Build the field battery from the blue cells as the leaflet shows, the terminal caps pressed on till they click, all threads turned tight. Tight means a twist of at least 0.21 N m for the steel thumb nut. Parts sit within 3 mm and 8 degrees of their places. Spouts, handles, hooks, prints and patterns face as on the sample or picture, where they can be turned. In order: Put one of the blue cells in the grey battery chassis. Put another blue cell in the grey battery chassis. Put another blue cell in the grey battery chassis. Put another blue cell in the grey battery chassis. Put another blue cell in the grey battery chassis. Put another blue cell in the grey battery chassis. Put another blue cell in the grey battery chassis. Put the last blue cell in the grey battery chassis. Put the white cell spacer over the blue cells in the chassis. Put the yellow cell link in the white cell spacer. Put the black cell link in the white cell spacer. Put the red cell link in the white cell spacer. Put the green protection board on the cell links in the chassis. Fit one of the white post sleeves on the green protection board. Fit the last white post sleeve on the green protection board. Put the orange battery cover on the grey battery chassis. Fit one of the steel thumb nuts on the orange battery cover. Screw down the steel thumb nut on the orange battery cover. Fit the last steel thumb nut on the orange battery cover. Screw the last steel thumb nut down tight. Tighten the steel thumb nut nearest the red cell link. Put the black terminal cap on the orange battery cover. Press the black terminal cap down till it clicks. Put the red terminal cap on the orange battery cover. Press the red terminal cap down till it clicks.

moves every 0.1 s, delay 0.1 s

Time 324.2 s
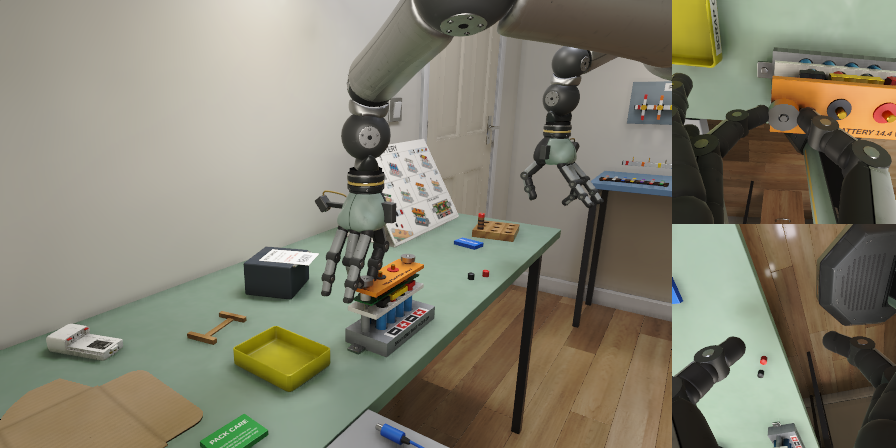C516 R629564524500600500565500424062t500459638i523602629m500539640r477601631e692462548 L512575434500600500568500573020t500520644i523422645m500481646r477418644e532475369

L501498499501531500500
L501498499500511500500
hold
hold
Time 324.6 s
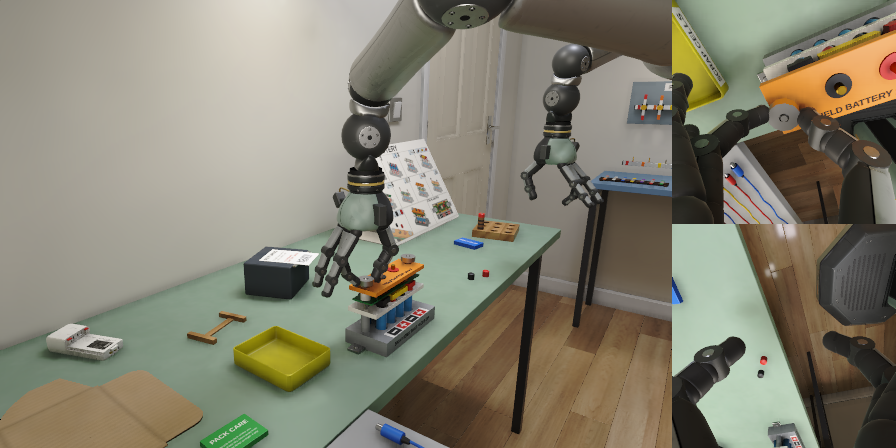C516 R629564524500600500565500424062t500459638i523602629m500539640r477601631e692462548 L512575434500600501590499543020t500520645i523422645m500482646r477418644e532473369

L502498500500502500500t500489496m500517494
L502498500500505500500t500496499m500506498
L502498499500506500500t500501500m500499500
L501499499500505500500
